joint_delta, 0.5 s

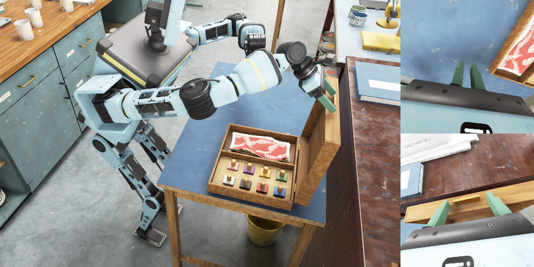R joints 135 0 -82 47 -114 71 -138, 749 -1 383, 73 10 -67, 13 -99 0, 85. L joints 116 62 -77 124 -84 100 -102, 415 277 177, 0 0 -100, 26 -97 0, 16. Torso joints 393. Base. Camera 702 -931 996, -30 68 -67, 91 41 0

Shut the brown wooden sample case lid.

R496494498485497487495500
